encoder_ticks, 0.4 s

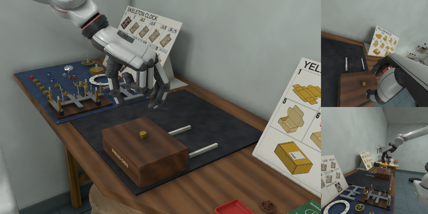R joints 1 -20 130 -45 48 42, 503 -66 191, 2 -1 -100, 82 -58 3, 60, tips 22 25 177, 34 107 178, 9 107 178, -14 57 94, -30 56 84. Torso joints 469. Base. Camera 178 -754 555, 44 78 -45, 87 -49 1
2055,1824,3530,1536,2591,2522,60,22,25,177,34,107,178,9,107,178,-14,57,94,-30,56,84,469,0,0,2048

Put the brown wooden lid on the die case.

2061,1783,3531,1571,2634,2456,61,21,26,177,34,107,178,9,107,178,-14,57,94,-30,56,85,469,0,0,2048
